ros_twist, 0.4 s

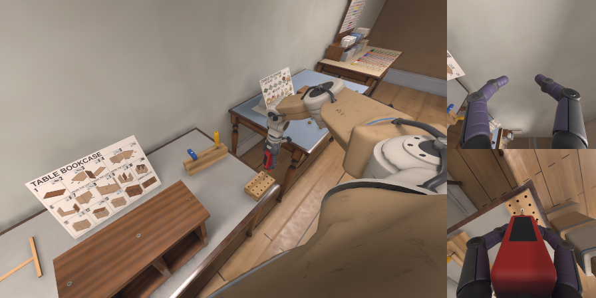R 370 -580 188, 0 -1 -100, -90 43 -1, 34, tips 0 -24 145, 0 27 146. L 511 130 723, 97 -24 -1, 1 1 100, 47, tips 0 32 146, 0 -31 146. Base. Head -40 44. Camera 79 -56 822, 55 -46 -70, -64 -77 0

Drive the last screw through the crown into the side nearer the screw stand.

right_twist: {linear: {x: 0.001, y: 0.002, z: -0.009}, angular: {x: 0.00, y: 0.00, z: 0.00}}
right_gripper: {position: 0.020}
right_thumb: {thumb_x: 0.000, thumb_y: 0.000, thumb_z: 0.000}
right_index: {index_x: 0.000, index_y: 0.000, index_z: 0.000}
left_twist: {linear: {x: 0.000, y: 0.000, z: 0.000}, angular: {x: 0.00, y: 0.00, z: 0.00}}
left_gripper: {position: 0.046}
left_thumb: {thumb_x: 0.000, thumb_y: 0.000, thumb_z: 0.000}
left_index: {index_x: 0.000, index_y: 0.000, index_z: 0.000}
cmd_vel: {linear: {x: 0.000, y: 0.000}, angular: {z: 0.000}}
head: {pan: 0.00, tilt: 0.00}
